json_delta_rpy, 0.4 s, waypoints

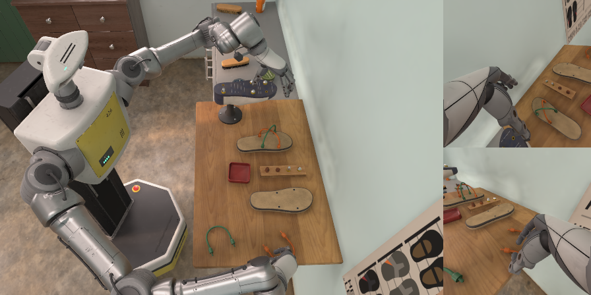R 738 -134 39, -39 36 -85, 67 74 0, 11, tips 17 31 121, 18 68 123, 7 47 80, -11 43 71. L 590 342 296, 0 0 -100, -100 0 0, 104, tips 9 10 133, 25 -112 135, 6 -113 135, -11 -113 131. Base. Camera 690 -472 1063, -19 55 -81, 95 32 0

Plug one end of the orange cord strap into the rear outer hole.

{"right": {"position": {"x": -7.6, "y": 14.1, "z": -14.7}, "grip": 0.12, "thumb": {"thumb_x": 0.1, "thumb_y": -0.8, "thumb_z": 0.7}, "index": {"index_x": -0.8, "index_y": 3.5, "index_z": 0.2}, "middle": {"middle_x": 0.0, "middle_y": 0.0, "middle_z": 0.4}, "ring": {"ring_x": 0.0, "ring_y": 0.3, "ring_z": 0.7}}, "left": {"position": {"x": -0.2, "y": 0.1, "z": 0.1}}, "base": {"forward": 0.0, "left": 0.1, "turn_left": 0.0}}
